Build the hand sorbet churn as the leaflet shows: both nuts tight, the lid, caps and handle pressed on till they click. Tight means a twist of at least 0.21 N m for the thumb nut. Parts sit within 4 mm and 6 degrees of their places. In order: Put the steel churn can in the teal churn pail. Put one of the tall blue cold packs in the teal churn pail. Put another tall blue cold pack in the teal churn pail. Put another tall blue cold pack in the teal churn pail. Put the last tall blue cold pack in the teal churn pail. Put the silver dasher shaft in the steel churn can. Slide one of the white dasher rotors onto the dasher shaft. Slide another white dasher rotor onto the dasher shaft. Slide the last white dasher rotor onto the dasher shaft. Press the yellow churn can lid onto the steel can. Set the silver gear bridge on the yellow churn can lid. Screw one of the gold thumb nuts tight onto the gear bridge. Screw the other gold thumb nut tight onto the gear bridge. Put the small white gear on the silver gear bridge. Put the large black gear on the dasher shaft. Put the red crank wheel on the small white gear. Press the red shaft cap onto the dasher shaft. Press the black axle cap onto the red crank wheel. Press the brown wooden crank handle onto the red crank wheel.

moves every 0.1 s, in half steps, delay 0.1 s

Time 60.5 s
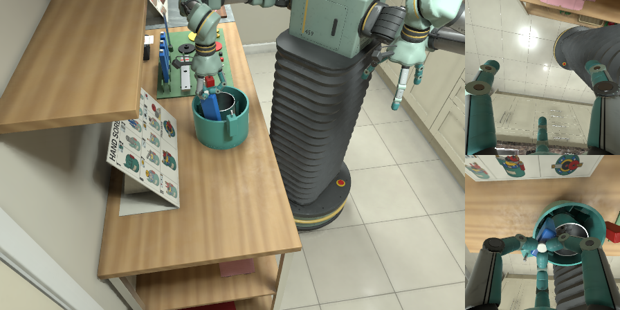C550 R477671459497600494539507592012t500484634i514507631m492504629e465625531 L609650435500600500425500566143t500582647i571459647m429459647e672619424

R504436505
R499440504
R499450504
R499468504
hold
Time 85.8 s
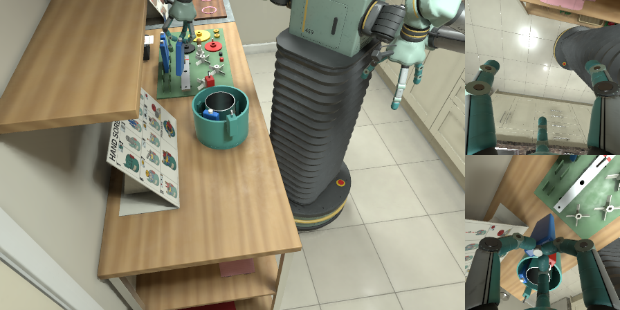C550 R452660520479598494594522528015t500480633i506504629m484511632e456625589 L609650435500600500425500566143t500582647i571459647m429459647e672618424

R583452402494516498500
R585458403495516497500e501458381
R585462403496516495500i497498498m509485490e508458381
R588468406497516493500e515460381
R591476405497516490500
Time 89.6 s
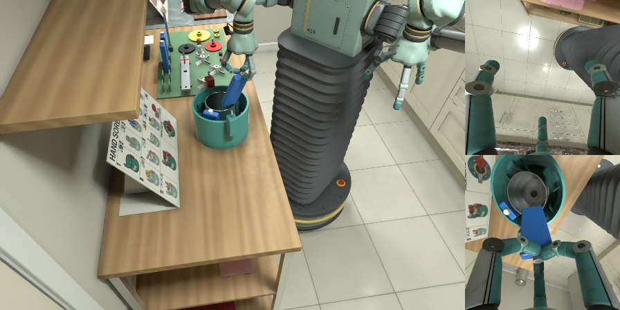C550 R504664470496600492600504505012t500488625i500502622m473508631e465628529 L610650435500600500425500566143t500582647i571459647m429459647e672618424

hold
Ri500498503m524494492
R492540511
R492544511
R490548510
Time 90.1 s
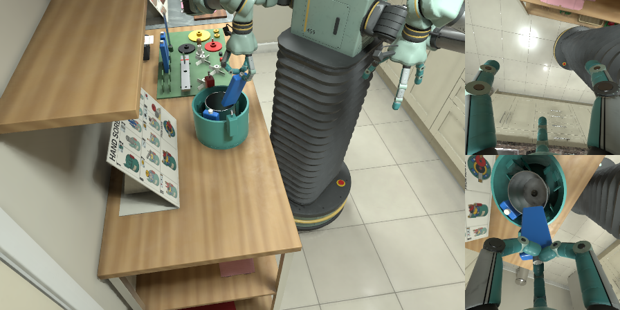C550 R503664470497600492600504505012t500489625i500502621m472508630e465628529 L609650435500600500425500566143t500582647i571459647m429459647e671618424

R490554510
R489558512t500500503i503499505m523495494
R495498504500500500500t500497504i506500508m520497497
Rt500495506i509502511m516499501
hold
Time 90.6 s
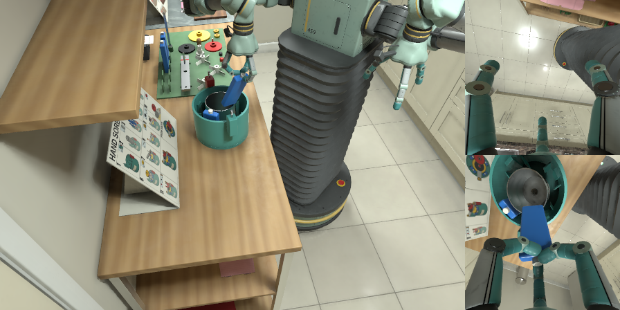C550 R503664470497599490600504505012t500487628i500502622m473510631e465628529 L609650435500600500425500566143t500582647i571459647m429459647e671618424

Rt500499501i505504506m511496497
Rt500501499i503503505m509494496
Ri502503504
Rt500503499i501503504m510493496
Rt500503498i500502503m510492495 L498498503
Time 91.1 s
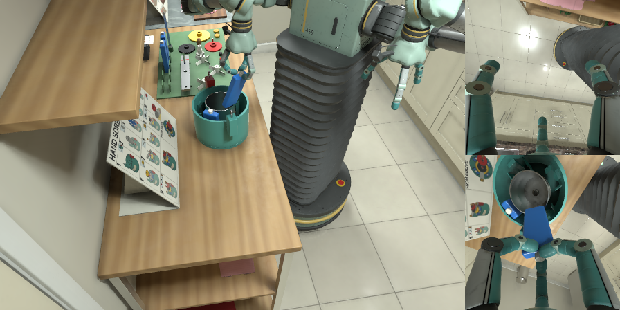C550 R503663470497599491600504505014t500484630i504501624m477511633e465627529 L609650435500600500425500566143t500582647i571459647m429459647e672618424

Rt500504498m510491495
Ri499501502m511490494
Rt500505497i498501501
Rm512489493
hold
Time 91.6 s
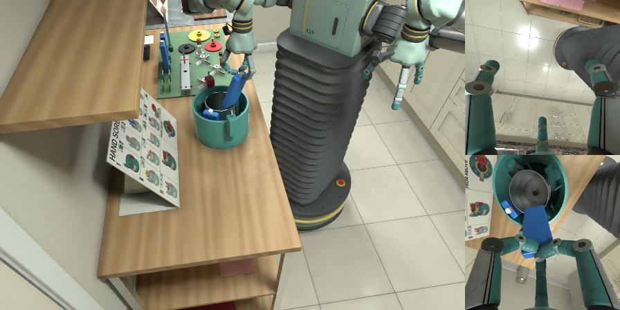C550 R503663470497599491600504505014t500484630i503501624m476510633e465627529 L609650435500600500425500566143t500582647i571459647m429459647e672618424

Rt500506496i497501500m514488492
hold
Rt500507495i496500499m515487490
hold
hold
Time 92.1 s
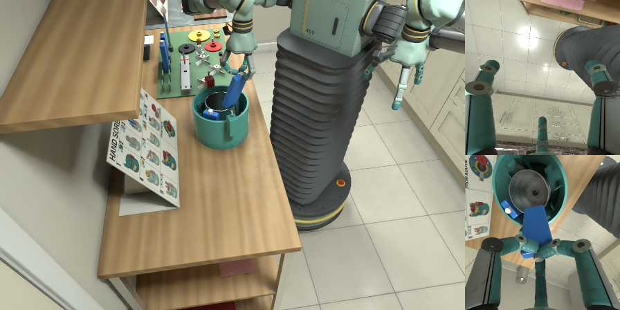C550 R503663469497599491600504505013t500485629i502500624m475509633e465627529 L609650435500600500425500566143t500582647i571459647m429459647e672618424

R496500509i496501499m516487490
R495494511
R492486514
R492482514t500506497i499499499m524495488
R494478513
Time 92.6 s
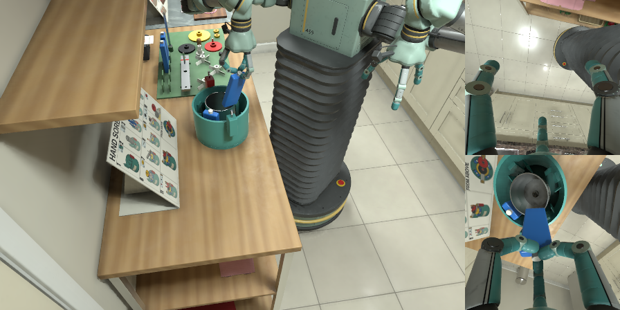C550 R502662471497600491600504505012t500485629i500502624m474506633e465627530 L609650435500600500425500566143t500582647i571459647m429459647e672618424

R496476512502500501500t500507497i498498499m524494487
R498482510
R500492507t500508497i495496498m514492491
Ri493496496m510494495
Rt500501504i507504507m499500506
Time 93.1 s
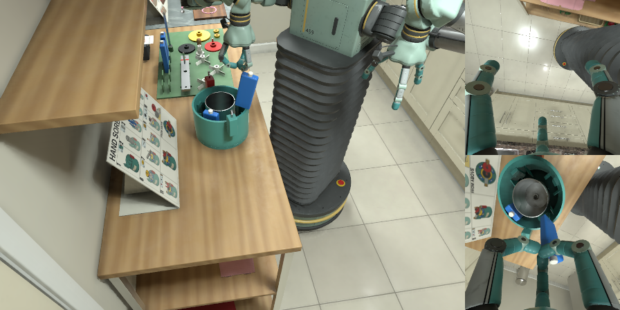C550 R501659472496600492600504505000t500489630i501501627m491505628e465624531 L609650435500600500425500566143t500582647i571459647m429459647e672618424

Rt500501503
Rt500500501i505503503m499500502
Rt500501500i503502502m501499501
Ri502501501
hold
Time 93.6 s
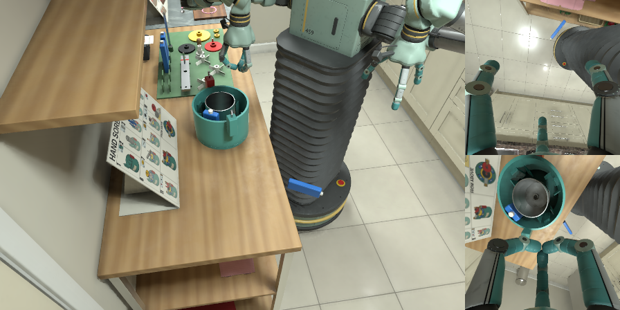C550 R501659472496600492600504505004t500489632i507504632m491505632e465624531 L609650435500600500425500566143t500582647i571459647m429459647e672618424

hold
hold
hold
hold
hold
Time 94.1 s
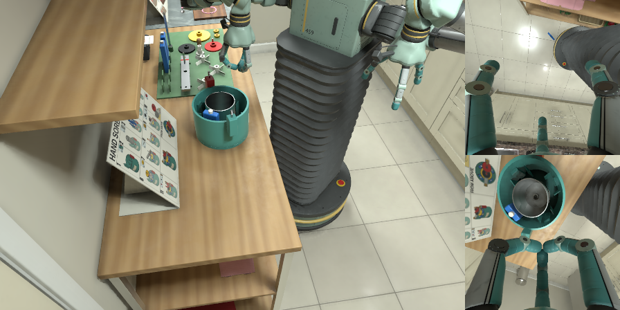C550 R501659472496600492600504505004t500490633i509505632m491505633e465624531 L609650435500600500425500566143t500582647i571459647m429459647e672618424

hold
hold
hold
hold
hold
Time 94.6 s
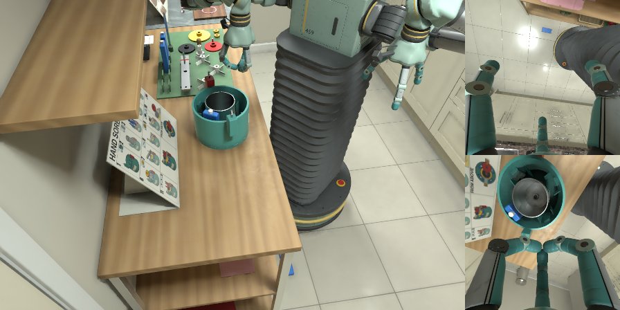C550 R501659472496600492600504505004t500490633i509505632m491505633e465624531 L609650435500600500425500566143t500582647i571459647m429459647e672618424

R492500519500502500500t500499500i502501500m499501500 L506514499500504500500t500498500i498501500m502501500
R484502537501504498500t500490500i509505500m491505500 L512532494500510500500t500495500i496503500m504503500
R471506563504506498500t500487500i511506500m489506500 L520556485500518500500t500495500i496502500m504502500
R462506578505508496500t500490500 L527572480500522500500i499500500m501500500
R453510594505510496500i505503500m495503500 L534592473500528500500t500491502i487507503m512507503
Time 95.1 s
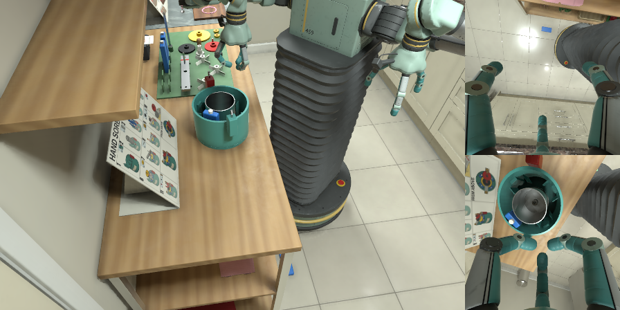C550 R497660480497600494600503502026t500478633i518510632m482510633e461625539 L612658432500600500431500573139t500577647i567461647m433461647e677624426

R448510605505512496500 L539606469500532500500t500499500i498501500m502501500
R446512611508512496500 L543614467497534500500t500493502i488507503m512507503
R447512610508512496500 L543614467497534500500t500503499i505497498m496498498
R453516599507512497500 L541612465497534500500t500503499
R458522591506510499500 L540608467500534500500
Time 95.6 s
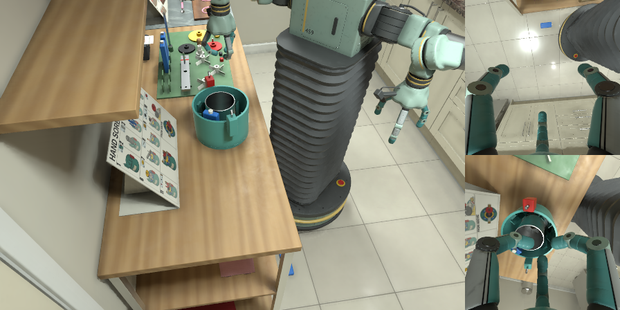C550 R486663501499600498600500494030t500477633i520511632m480511633e455627557 L620680425500600500449500586126t500572648i560465648m440465648e687635433

R467538585504510498500 L534602475500532500500
R473554584503510500500 L526596487500528500500
R478568587500510500500 L518600503497528500500m499499500
R477574592500510500500 L513606516497530500500
R476576593500512500500 L510616527499534502500
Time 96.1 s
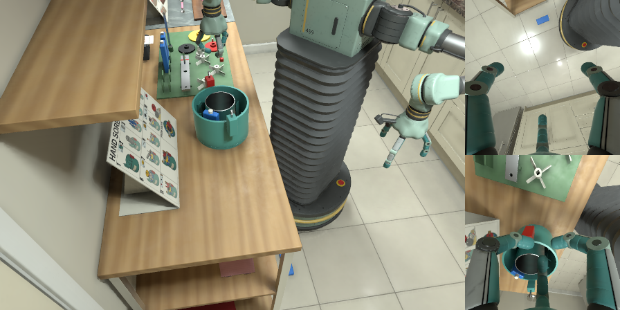C550 R479675521500600500599500486030t500477633i520511632m480511633e454636584 L626706422500600500473500596136t500576647i565462647m435462647e694641439

R476576593500512500500 L509620529499536502500
R478572587500512500500 L509624529499536502500
R481564582500510500500 L510626527499536502500
R490546584500508500500 L512626525500536500500
R498530589 L512626525500536500500
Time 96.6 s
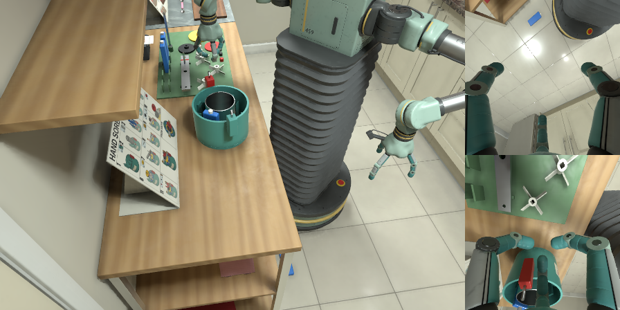C550 R474689538500600500598500478030t500477633i520511632m480511633e459642604 L628731427500600500497500600136t500576647i565462647m434462647e692642437

R504516603500504500500 L510626527500536500500
R506512614500504500500 L509626529499536502500
R507512622500506500500 L508624530499536502500
R508512625502506501500 L505620531499536502500e441564469
R509512623502506501500 L500618534500536500500e441576476
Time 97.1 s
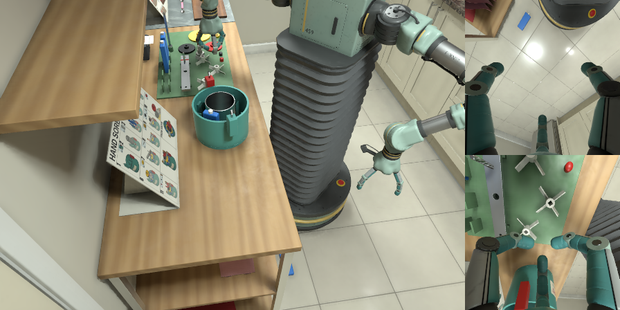C550 R474694564500600500597500474030t500477633i520511632m480511633e477636634 L630761433500600500527500596136t500576647i565462647m434462647e678652426

R509512619 L495616535500536500500
R507512608500504500500 L491616538500536500500
R507510595 L491616538499536502500e443594501
R504506574500504500500 L492614539500534500500e449594510
R504504554 L494612537500534500500e456594521
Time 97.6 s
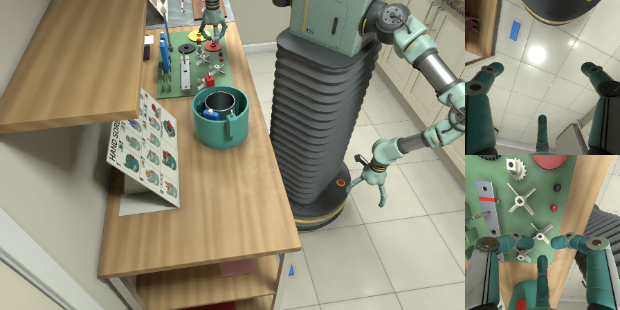C550 R475697586500600500596500471030t500477633i520511632m480511633e499627651 L628787441500600500551500586136t500576647i565462647m434462647e665671425

R503500531 L494600533500530500500e468588529
L495588528499526502500e485580538
L497566522499520502500e496562537
L499548516499514502500e498546530
L499526509500508500500e497524518
